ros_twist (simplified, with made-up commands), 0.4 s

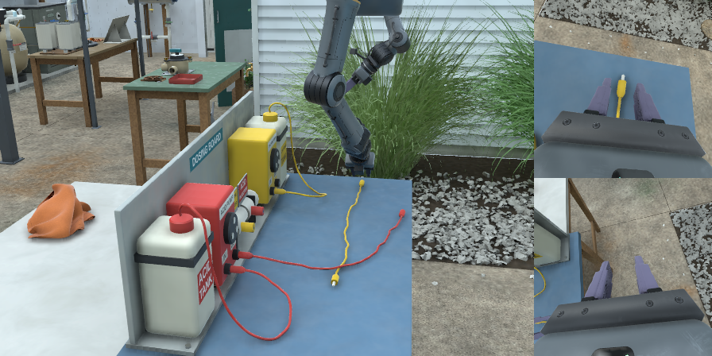R 128 -445 277, 71 -3 -70, -4 -100 0, 40. L 23 -96 62, -1 -73 -68, -100 2 0, 40. Base. Camera -106 1947 810, 21 -91 -35, -98 -22 -2

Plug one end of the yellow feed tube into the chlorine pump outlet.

right_twist: {linear: {x: 0.000, y: 0.000, z: 0.000}, angular: {x: 0.00, y: 0.00, z: 0.00}}
right_gripper: {position: 0.040}
left_twist: {linear: {x: -0.004, y: -0.049, z: -0.101}, angular: {x: 0.00, y: 0.00, z: 0.00}}
left_gripper: {position: 0.028}
cmd_vel: {linear: {x: 0.000, y: 0.000}, angular: {z: 0.000}}
